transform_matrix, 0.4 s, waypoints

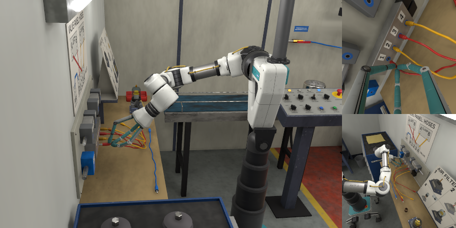R 628 107 991, 71 4 -70, -70 -4 -71, 8, tips 0 -18 200, 6 -3 197, -6 -2 197. Base. Camera 427 1265 1656, -2 -91 -41, -100 0 4
matrix: 0.062 -0.702 0.709 0.628 -0.998 -0.044 0.043 0.107 0.000 -0.711 -0.703 0.991; gripper: 0.008; thumb: 0.000 -0.018 0.200; index: 0.006 -0.003 0.197; middle: -0.006 -0.002 0.197
base: 0.000 0.000 0.000

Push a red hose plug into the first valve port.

matrix: 0.057 -0.703 0.709 0.643 -0.998 -0.040 0.040 0.108 0.001 -0.710 -0.704 0.994; gripper: 0.015; index: -0.011 -0.005 0.191; middle: 0.010 -0.005 0.191
